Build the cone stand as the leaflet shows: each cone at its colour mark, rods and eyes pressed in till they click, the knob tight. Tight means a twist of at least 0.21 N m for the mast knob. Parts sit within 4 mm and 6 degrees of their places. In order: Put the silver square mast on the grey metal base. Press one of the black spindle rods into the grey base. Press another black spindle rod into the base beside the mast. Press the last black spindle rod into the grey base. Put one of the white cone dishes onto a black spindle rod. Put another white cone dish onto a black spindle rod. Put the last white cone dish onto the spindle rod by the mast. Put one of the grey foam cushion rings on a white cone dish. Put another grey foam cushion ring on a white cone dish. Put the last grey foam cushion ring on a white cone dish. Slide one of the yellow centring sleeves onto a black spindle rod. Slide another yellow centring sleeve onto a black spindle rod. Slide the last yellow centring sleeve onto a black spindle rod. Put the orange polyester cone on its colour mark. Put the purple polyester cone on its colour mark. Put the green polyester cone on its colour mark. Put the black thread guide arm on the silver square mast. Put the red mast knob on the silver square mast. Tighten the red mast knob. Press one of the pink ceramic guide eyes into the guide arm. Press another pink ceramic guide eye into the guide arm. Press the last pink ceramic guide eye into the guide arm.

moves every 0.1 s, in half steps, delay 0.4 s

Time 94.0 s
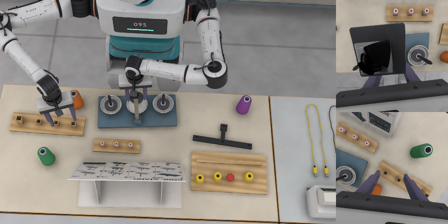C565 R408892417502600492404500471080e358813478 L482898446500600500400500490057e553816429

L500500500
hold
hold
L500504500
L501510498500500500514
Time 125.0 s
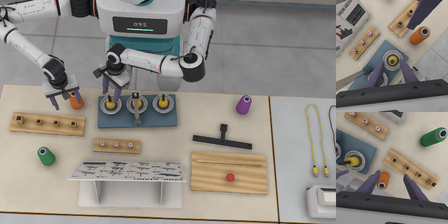C565 R412888439501600497406500467080e353815489 L455887446485597482422500563051e534801433

L587504500505464497500
L589512494504464498528
L588516488504464498500
L588518486504464498500
L589518481501464498500e578502516
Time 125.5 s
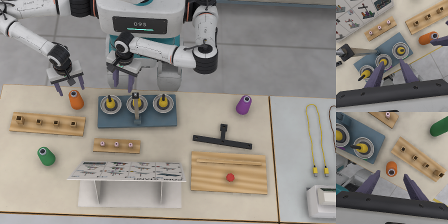C565 R414887450500600500406500465080e352815492 L473876448494599484406500533051e549795434

L588516477500464497500e577502521
L588516477501464498500e580508526
L588516477500464500500
L589516478498464499500
L588516480500464497500
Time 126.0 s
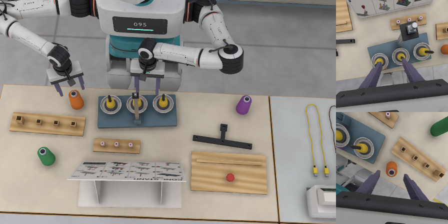C565 R414887450500600500406500465080e352815492 L498881444500599485400499499079e572796437

L586516482500466497500
L588516483498464499500
L588516486498464499500e569518558
L589516491500464497500e562518560
L589514494500464497500e556524563
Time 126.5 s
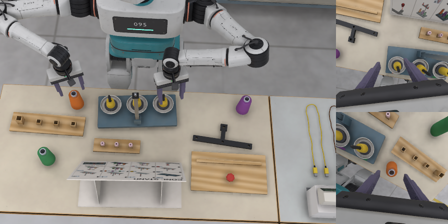C565 R414887450500600500406500465080e352815492 L523885438505599486407500464079e595802448

L589514497497464497500e554526569
L590514503497464497500
L590512508498466496500
L589508513497466495500
L588506517497464495500
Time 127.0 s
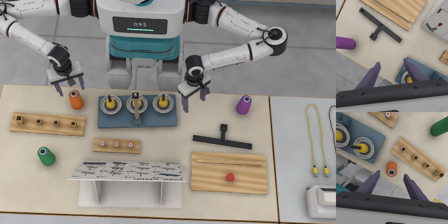C565 R414887450500600500406500465080e352815492 L548890436510599488425500434079e613809467

L587502524498464493500
L586496526498464493500
L583488526498464493500
L580482526498466493500
L567480523499472492500
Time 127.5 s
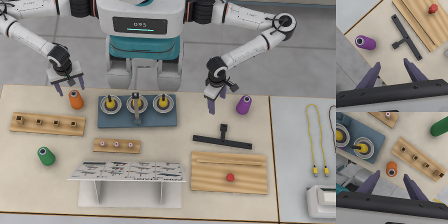C565 R414887450500600500406500465080e352815492 L573893439516598490451500413079e624819491

L550480519501478493500
L526486509501488496500
L507496501500496497500
L500500500
hold
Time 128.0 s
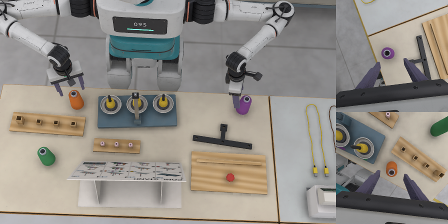C565 R414887450500600500406500465080e352815492 L593889446524597495480500402079e625826508

R500504500
R502522501e498500499
R502544501e501504496 Le499506502
R502556501e502508491
R500558500
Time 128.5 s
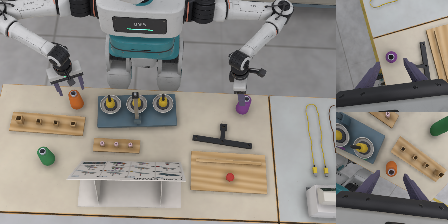C565 R414887450500600500406500465080e352815492 L596887447526597496484500401079e625826508

R500554500
R499548502
R500538500
R500530500
R500516500
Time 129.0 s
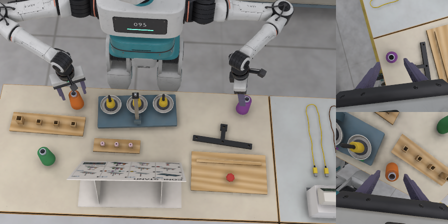C565 R414900450500600501406500465080e353818489 L596887447526597496484500401079e625827508

hold
hold
R500500500500500500466
hold
hold
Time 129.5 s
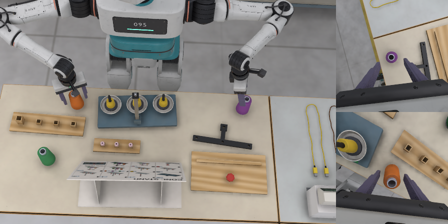C565 R414908450500600500406500465080e353819488 L596887447526597496484500401079e625827508

hold
hold
hold
R500500500500500500492
hold
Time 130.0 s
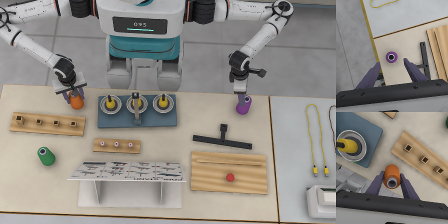C565 R414908450500600500406500465052e353819488 L596887447526597496484500401079e625827508

hold
R503478500 L506522500
R510454498 L511546499
R528432498 L514556499
R547422498500500500500e517462462 L515556497
R555418500 L515552497
R559416505 L513548498
R562420508 L508538499
R567426507 L506528500499500502467
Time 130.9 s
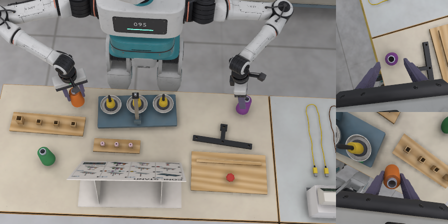C565 R419897450500600500406500465051e355814484 L598897446526597496484501401079e625827509

R579438506e556442437 L504514498
R588450504e570442433 L503504500
R594462501e578450433
R598472499e587458435
R600480496e593466440
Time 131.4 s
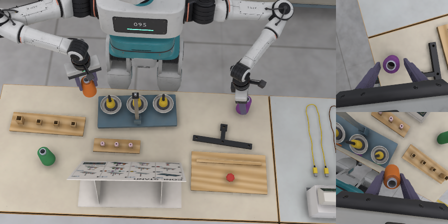C565 R434876451499600500406499465051e363803472 L601908446526597496484500401079e625826509

R602486494e596474448
R602492494e597480456
R601494492e599484463 L500498500500500500490
R603496490e598490471
R603502490e599496476
